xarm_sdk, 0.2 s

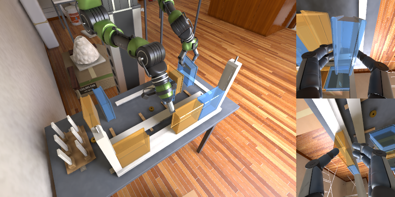R 533 -101 217, 1 27 -96, -96 27 6, 32, tips 0 -25 145, 12 24 146, -12 24 146. L 304 222 171, 13 -4 -99, 22 98 -1, 44, tips 0 30 145, 12 -31 146, -12 -31 147. Base. Camera 834 -374 706, -58 34 -74, 53 85 -3
right.set_servo_cartesian([533.2, -101.1, 217.0, 176.2, 15.1, -107.0])
right.set_gripper_position(217)
right.move_thumb(0.0, -25.0, 144.9)
right.move_index(11.5, 24.3, 146.1)
right.move_middle(-11.5, 24.4, 146.3)
left.set_servo_cartesian([304.4, 221.9, 171.4, -179.4, 7.9, 167.3])
left.set_gripper_position(297)
left.move_thumb(0.0, 30.2, 144.5)
left.move_index(11.5, -31.0, 146.4)
left.move_middle(-11.5, -30.9, 146.6)
base.move(0.0, 0.0, 0.0)

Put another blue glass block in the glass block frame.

right.set_servo_cartesian([511.5, -171.4, 215.9, 175.2, 12.2, -118.8])
right.set_gripper_position(221)
right.move_thumb(0.0, -25.9, 145.2)
right.move_index(11.5, 24.9, 146.5)
right.move_middle(-11.5, 24.6, 147.3)
left.set_servo_cartesian([355.0, 207.5, 185.0, -180.3, 8.0, 154.7])
left.set_gripper_position(195)
left.move_thumb(0.0, 6.8, 137.3)
left.move_index(11.5, -12.0, 141.4)
left.move_middle(-11.5, -11.9, 141.6)
base.move(0.0, 0.1, 0.0)
